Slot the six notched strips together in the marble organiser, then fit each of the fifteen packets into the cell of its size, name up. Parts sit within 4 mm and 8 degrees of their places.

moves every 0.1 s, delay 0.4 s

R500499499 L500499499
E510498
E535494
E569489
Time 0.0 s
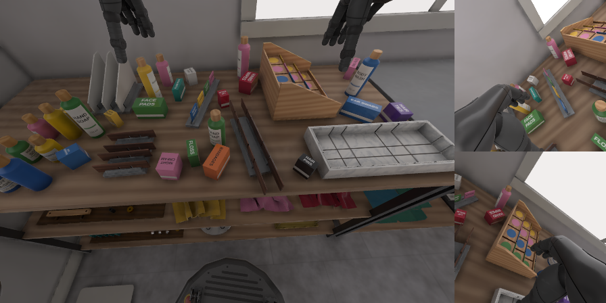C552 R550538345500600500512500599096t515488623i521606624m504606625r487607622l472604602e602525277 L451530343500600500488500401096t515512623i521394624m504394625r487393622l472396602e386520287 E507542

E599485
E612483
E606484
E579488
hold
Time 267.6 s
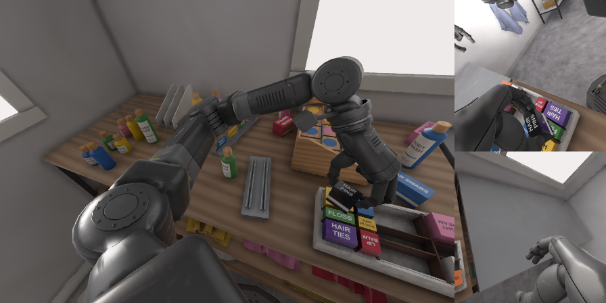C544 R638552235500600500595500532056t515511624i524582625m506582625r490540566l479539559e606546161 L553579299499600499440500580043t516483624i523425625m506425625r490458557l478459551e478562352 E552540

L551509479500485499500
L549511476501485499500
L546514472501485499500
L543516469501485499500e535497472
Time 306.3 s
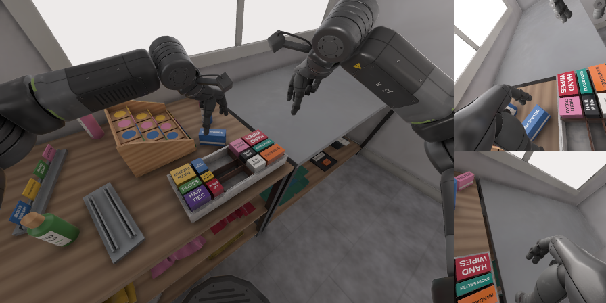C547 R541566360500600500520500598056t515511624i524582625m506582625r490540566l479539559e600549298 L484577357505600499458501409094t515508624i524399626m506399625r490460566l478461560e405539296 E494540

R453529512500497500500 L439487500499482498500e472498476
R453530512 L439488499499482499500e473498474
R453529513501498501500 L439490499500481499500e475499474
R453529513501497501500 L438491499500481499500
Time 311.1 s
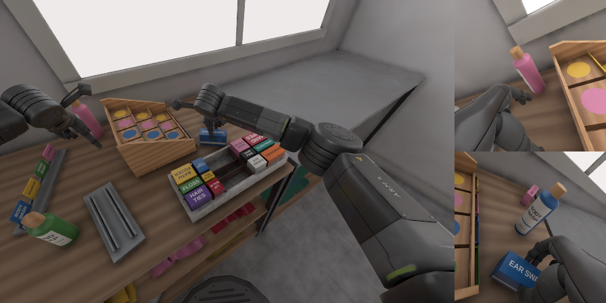C547 R483608378500600500508500600039t515519625i524573625m506573626r490540566l479539559e551565314 L380598358513598515577500436094t515508624i524399626m506399625r490460566l478461560e367548259 E494540

R501483499500499500500r500500497l500500498
R502471497500495500500r500500497l500500498
R504463493500491500500e509487501
R508458483500487500500i500495499r500501497l500501498
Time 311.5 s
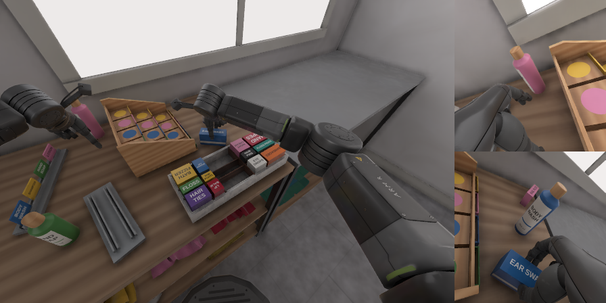C547 R483608378500600500508500600036t515521624i523573625m506573625r490540562l479539556e551565314 L380598358513598514577500436094t515508624i524399626m506399625r490460566l478461560e367548259 E494540

R512456471500485500500
R517463459500484500500
R520473452500483500500r500501499l500501499
R523483448499483500500
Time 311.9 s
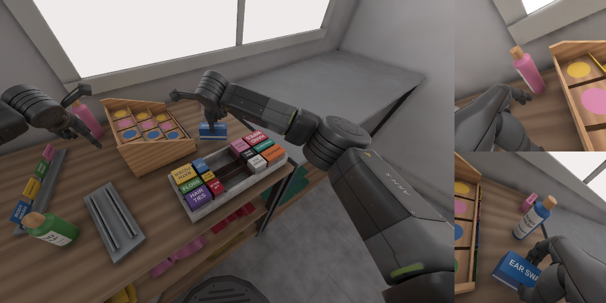C547 R484597376500600500501500600036t515521624i523572625m507572625r490540559l479540554e553561314 L380599358513598515577500436094t515508624i524399626m506399625r490460566l478461560e367548259 E494540

R523490446499483500500
R523495445499483500500m499495499r500502499l500501499
R523499444499483500500e537509486
R523505444499483500500
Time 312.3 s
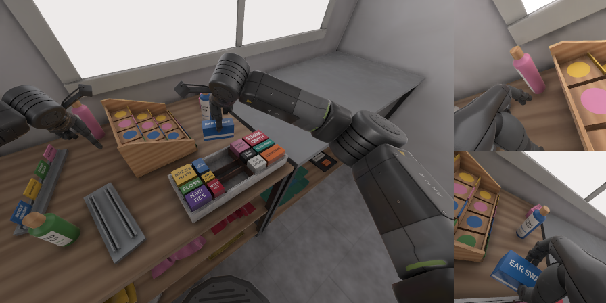C547 R489585361500600501479499598036t515521624i524572625m507572625r490541557l478541552e566557314 L380599358513598514577500436094t515508624i524399626m506399625r490460566l478461560e367548260 E494540

R521511447499484500500
R516517460499486500500
R511523475499490500500
R505523488499494500500
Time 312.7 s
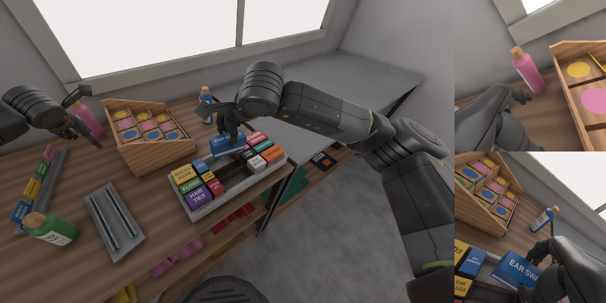C547 R498583341500600501458499591036t515521624i524572625m506572625r490543556l478542551e582558309 L380599358513598514577499436094t515508624i524399626m506399625r490460566l478461560e367548260 E494540

R502518496
R500509499
R501503499
hold
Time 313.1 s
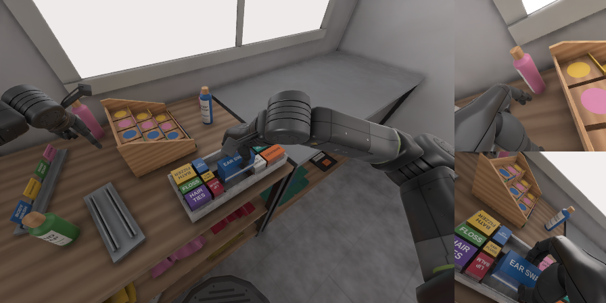C547 R503590327500600500444500583036t515521624i524572625m506572625r490543556l478542551e593563303 L380598358513598515577500436094t515508624i524399626m506399625r490460566l478461560e367548260 E494540

hold
hold
R501499499
R501500498
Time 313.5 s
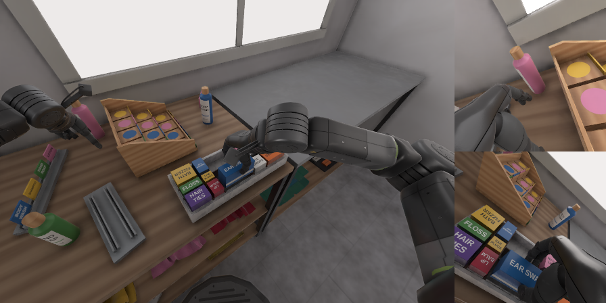C547 R503594327500600500443500582036t515521624i524572625m506572625r490543556l478542551e594566302 L380599358513598514577500436094t515508624i524399626m506399625r490460566l478461560e367548260 E494540

R501501497
R501502497
R501503498
R501504499
R501505500
R501505500
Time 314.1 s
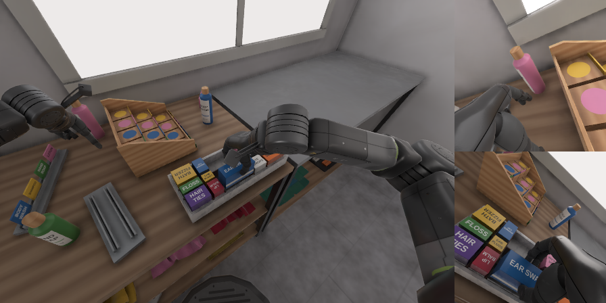C547 R503595326500600500443500582036t515521624i524572625m506572625r490543556l478542551e594566301 L380599358513598514577500436094t515508624i524399626m506399625r490460566l478461560e367548260 E494540

R501505499
R501505499
R501505499
R501505499
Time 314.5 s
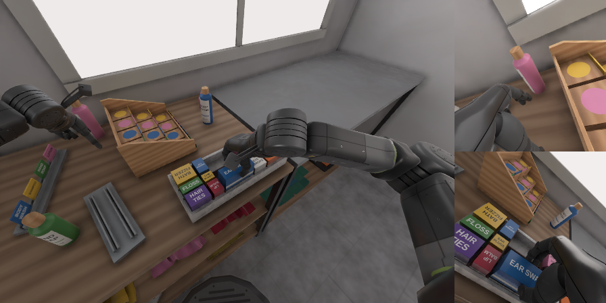C547 R503597326500600500443500582036t515521624i524572625m506572625r490543556l478542551e594567301 L380599358513598514577500436094t515508624i524399626m506399625r490460566l478461560e367548260 E494540

R501505499
R501505499
R501505499
R501505499
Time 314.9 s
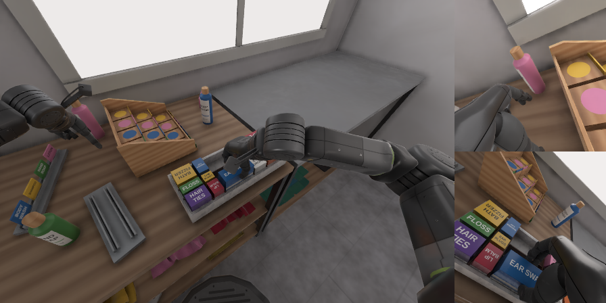C547 R503599326500600500443500582036t515521624i524572625m506572625r490543556l478542551e595568301 L380599358513598514577500436094t515508624i524399626m506399625r490460566l478461560e367548260 E494540

R501505499
R501505499
R501505500
R501505500
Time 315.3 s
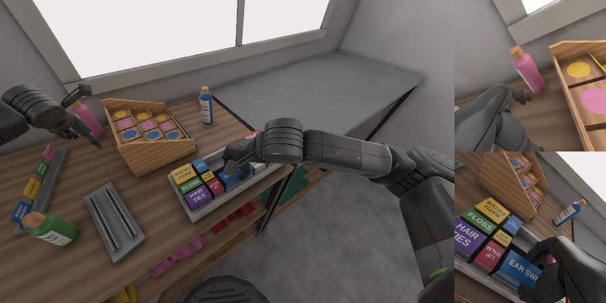C547 R503601326500600500443500582036t515521624i524572625m506572625r490543556l478542551e595569300 L380599358513598514577500436094t515508624i524399626m506399625r490460566l478461560e367548260 E494540

R501504499
hold
hold
hold
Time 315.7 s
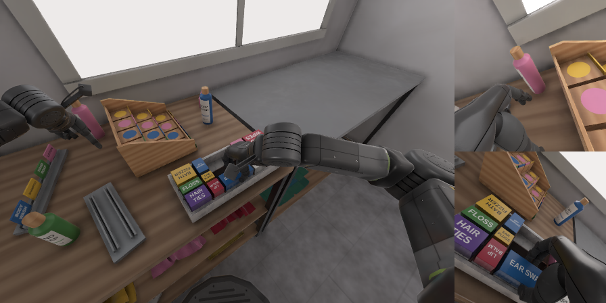C547 R503604326500600500443500582036t515521624i524572625m506572625r490543556l478542551e595571300 L380599358513598514577500436094t515508624i524399626m506399625r490460566l478461560e367548260 E494540

R501499499t500505500i500497500m500497500 L493491499501497500500t500494500i500503499m500506500
Rt501500500i500499500m500499500 L485481499501494500500t500489500i500508499m500512500
Rt500499500i500501500m500501500 L475466499501490500500t500489500i500509499m500513500
R501499499t500499500i500502500m500502500 L470457499501488500500t500490500i500511500m500512501
Rt500498500i500503500m500503500 L467450499501487499500t500488500i500513500m500512500
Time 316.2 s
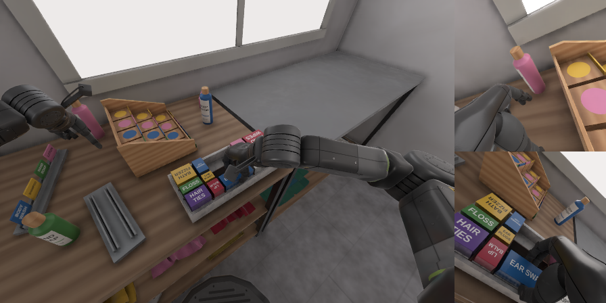C547 R503604326500600500443500582036t514521624i524572625m506572625r490543556l478542551e595571299 L380599358513598515577500436093t515507624i524400626m506399625r490460566l478461560e367548260 E494540

R501498499t500497500i500503500m500503500 L467450498501487499500t500489500i500512500m500512500
R501493500t500492500i500508500m500508500r500498504l501498502 L471456499501489500500t500490500i500506500m500505500e504485504
R501486500t500487500i500513500m500513500l500499502 L477466499501491500500t500498500i500505500m500504500e504487504
R501478499m500511500r500498507l500499504 L483477499501493500500t500498500e503490503
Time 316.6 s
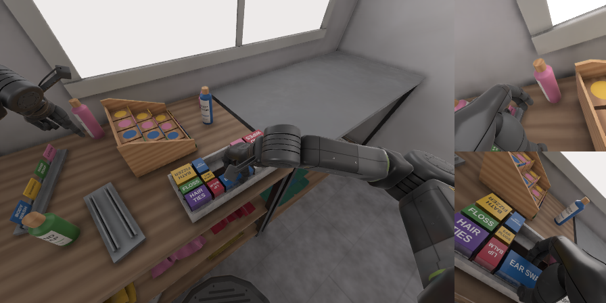C547 R503604326500600500443500582040t515519624i524574625m506574625r490543556l478542551e595571299 L370586358511598518585500447065t515493625i524413625m506415626r490460566l478461560e367546259 E494540

R501473499l500499503 L488485499500495500500i500502500
R501473499i500502500l501498504 L494492499500497501500t500493499i500503500m500504499r500500498l501500498
R501475500r500500502l501499503 Lt500499500i500501500m500501500r500500501l501500500
R501481499r500500502l501499503 Lm500499500r500500501
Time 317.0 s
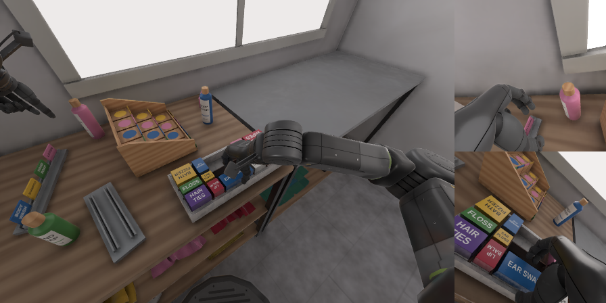C547 R503601326500600500443500582062t514509624i524585625m506585626r490541559l478541553e595570300 L359571358510597520591499459045t515484625i524423625m506424625r490460566l478461560e368540260 E494540

R501487499 L501499498500500500500i500499500l500500501
R501493499r500500501l500500502
L501499499
hold
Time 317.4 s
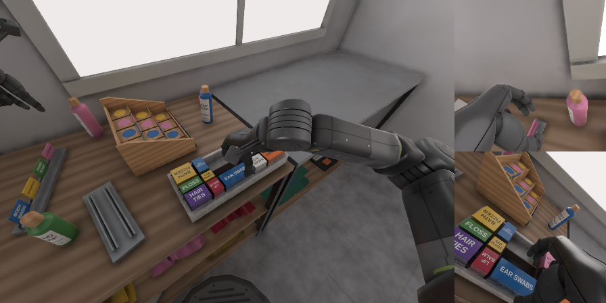C547 R503591326500600500443500582069t514505624i524589625m506589625r490540564l479539557e594565302 L357568358508597521593500463039t515480624i524426625m506426625r490460565l479461559e369538261 E494540

hold
B500500502
B499501508
B499502518
B498502529
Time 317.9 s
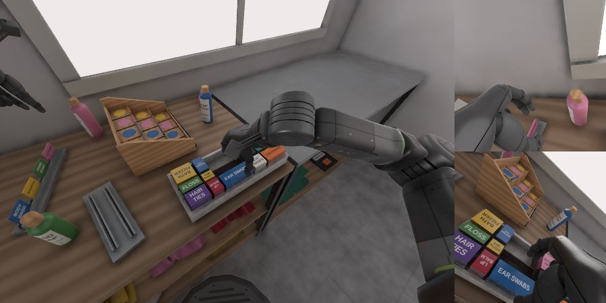C547 R503589326500600500443500582069t514504624i524589625m506589625r490540566l479539560e594563302 L357568358508597521593500463042t515482625i524425625m506425625r490460566l479461560e369538261 E494540

B497503539
B496504547
B496505555
B495505562
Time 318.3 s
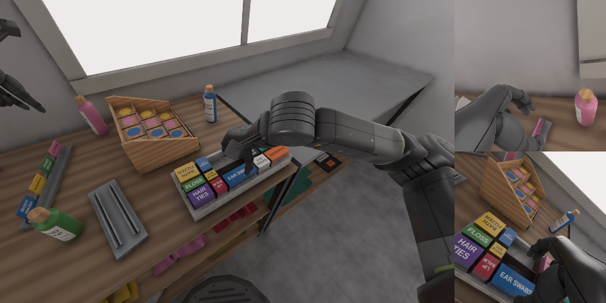C547 R503589326500600500443500582069t514504624i524589625m506589625r490540566l479539560e594563301 L356568358508598521593500463042t515482625i524425625m506425625r490460566l479461560e369538262 E494540

B495506569
B494506575
B494507580
B493507583
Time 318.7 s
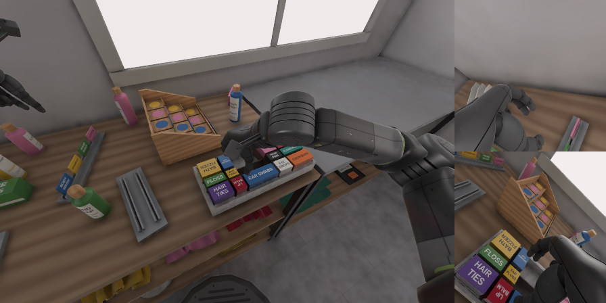C547 R503589326500600500443500582069t514504624i524589625m506589625r490540566l479539560e594563302 L356568358508597521593500463042t515482625i524425625m506425625r490460566l479461560e369538260 E494540

B493507585
B493507587
B494507586
B494507584
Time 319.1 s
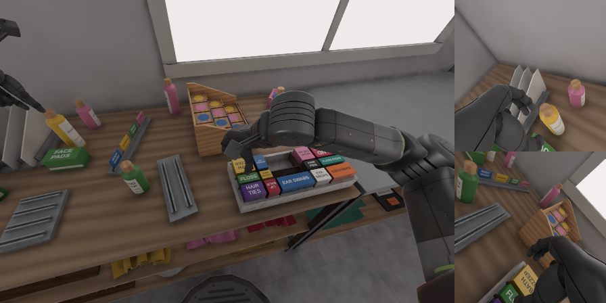C547 R503589326500600500443500582069t514505624i524589625m506589625r490540566l479539560e597563299 L356568358508597521593500463042t515482625i524425625m506425625r490460566l479461560e370538264 E494540

B494507581
R501499499 B494506578
B494506572
B494505567
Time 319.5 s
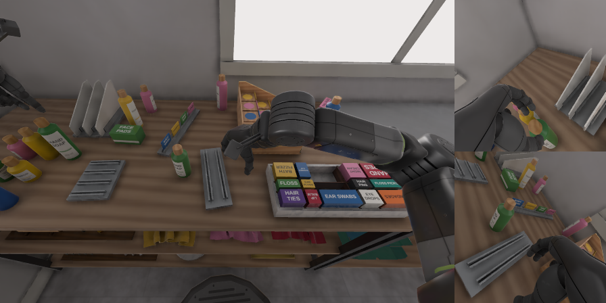C547 R504589326500600500443500582069t514505624i524589625m506589625r490540566l479539560e597563300 L357568358509597521593500463042t515482625i524425625m506425625r490460566l479461560e370538265 E494540

B495505560
B496504553
B497504543
B498503534
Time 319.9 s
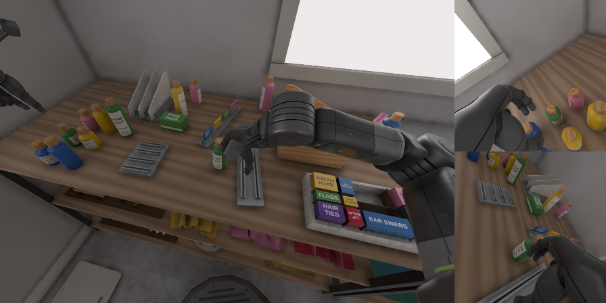C547 R503589326500600500443500582069t514505624i524589625m506589625r490540566l479539560e596563300 L357568358509597521593500463042t515482625i524425625m506425625r490460566l479461560e370538264 E494540

B498502525
B499501515
hold
hold
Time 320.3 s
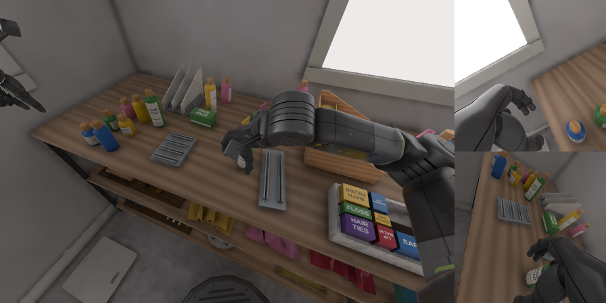C547 R504589326500600500443500582069t514505624i524589625m506589625r490540566l479539560e595563301 L357568358509597521593500463042t515482625i524425625m506425625r490460566l479461560e370538262 E494540

hold
hold
hold
R499499505499503501500
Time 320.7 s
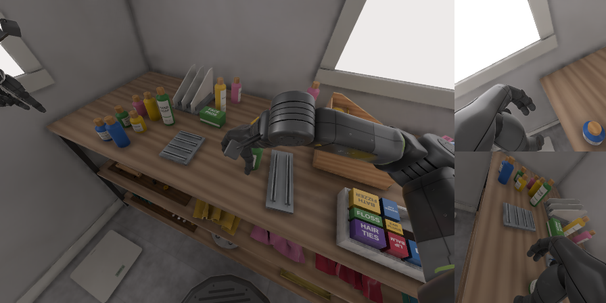C547 R503589326500600500443500582069t514505624i524589625m506589625r490540566l479539560e594563302 L357568358509597521593500463042t515482625i524425625m506425625r490460566l479461560e369538261 E494540

R497499514498507503500
R494500528497512505500
R492501538497516507500
R490502545497518508500
